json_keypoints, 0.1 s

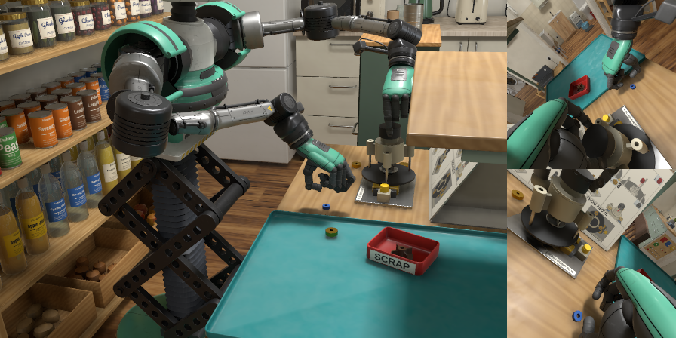R 456 -166 39, 1 -1 -100, 100 5 1, 15, tips 17 25 106, 17 69 108, 6 43 74, -10 40 66, -22 39 59. L 569 -15 154, 3 0 -100, -2 100 0, 27, tips 16 -18 124, 16 -75 125, 6 -45 63, -10 -43 56, -22 -42 51. Base. Camera 685 -1207 558, -33 86 -39, 94 34 -5
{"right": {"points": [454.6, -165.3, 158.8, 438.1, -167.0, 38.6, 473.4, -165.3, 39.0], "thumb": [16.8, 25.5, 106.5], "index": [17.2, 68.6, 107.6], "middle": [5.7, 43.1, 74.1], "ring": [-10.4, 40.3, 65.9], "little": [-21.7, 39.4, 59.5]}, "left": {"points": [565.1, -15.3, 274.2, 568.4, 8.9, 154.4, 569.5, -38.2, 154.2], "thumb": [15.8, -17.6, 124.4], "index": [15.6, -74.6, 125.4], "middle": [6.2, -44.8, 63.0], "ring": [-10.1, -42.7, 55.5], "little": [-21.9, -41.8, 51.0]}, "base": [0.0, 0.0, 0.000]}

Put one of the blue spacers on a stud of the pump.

{"right": {"points": [454.0, -165.0, 159.4, 437.5, -166.7, 39.2, 472.9, -165.1, 39.6], "thumb": [16.9, 25.6, 106.4], "index": [17.1, 68.7, 107.6], "middle": [5.6, 43.1, 73.8], "ring": [-10.5, 40.4, 65.8], "little": [-21.4, 39.5, 59.5]}, "left": {"points": [564.7, -14.6, 274.9, 568.2, 1.9, 155.0, 569.1, -30.5, 155.0], "thumb": [18.1, -43.7, 118.3], "index": [18.2, -50.0, 118.8], "ring": [-10.2, -43.0, 55.2], "little": [-21.3, -41.4, 51.4]}, "base": [-0.1, 0.0, 0.000]}
